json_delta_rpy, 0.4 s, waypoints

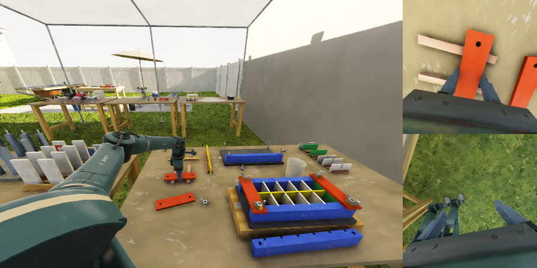R 299 -366 217, 0 0 -100, -2 -100 0, 110. L 506 524 30, 0 0 -100, -73 -68 0, 48. Base. Head 38 24. Camera 102 57 556, 72 56 -41, 61 -79 0

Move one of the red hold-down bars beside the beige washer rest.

{"right": {"position": {"x": 15.3, "y": 39.7, "z": -3.5}, "rotation": {"roll": 0.0, "pitch": 0.0, "yaw": -4.9}, "grip": 0.61}, "left": {"position": {"x": -0.5, "y": -0.5, "z": 8.8}, "grip": 0.57}, "head": {"pan": -0.2, "tilt": 0.0}}
